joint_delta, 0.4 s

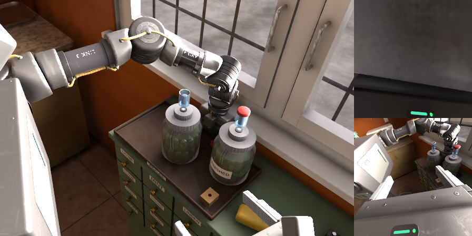R joints 69 68 -26 124 -53 50 -88, 380 -227 383, -7 94 -32, 100 7 0, 110. L joints 99 11 -124 58 -68 29 -19, 639 202 25, -8 -3 -100, 38 -93 0, 93. Torso joints 736. Camera 214 -415 803, 31 66 -69, 92 -39 5

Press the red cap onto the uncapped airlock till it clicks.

L500500500501500500500460
